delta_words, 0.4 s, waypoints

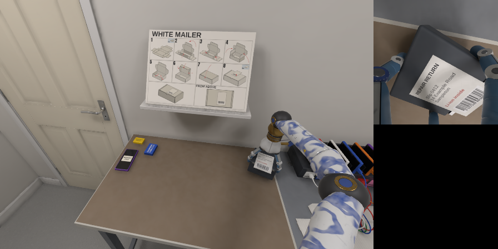R 389 647 568, 0 100 1, -49 1 -87, 119, tips 0 -58 151, 65 31 148, -65 31 148. Base. Camera 719, 0 60 80, 100 0 0

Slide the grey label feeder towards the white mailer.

R right 5 up 6 near 61 tipaway 0 close 14t500526498i450478500m549480500 B500500500
